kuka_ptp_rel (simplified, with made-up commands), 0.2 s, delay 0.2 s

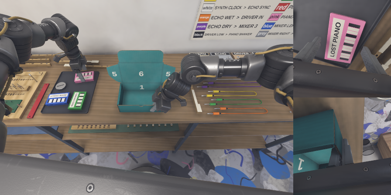R joints 84 15 -103 104 -52 -6 78, 451 18 37, -4 42 -91, -99 -12 -2, 3. L joints 93 30 -127 47 -65 25 39, 640 450 39, -1 2 -100, 95 30 -1, 89. Torso joints 735. Base. Head 7 55. Camera 122 9 600, 57 7 -82, 12 -99 0

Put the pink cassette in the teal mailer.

R: PTP_REL {A1 -0.02, A2 -0.11, A3 -0.02, A4 -0.37, A5 0.01, A6 0.23, A7 -0.16}
R: GRIP(0.0)
L: PTP_REL {A1 -0.42, A2 -0.55, A3 -0.37, A4 -1.31, A5 0.07, A6 0.78, A7 -0.44}
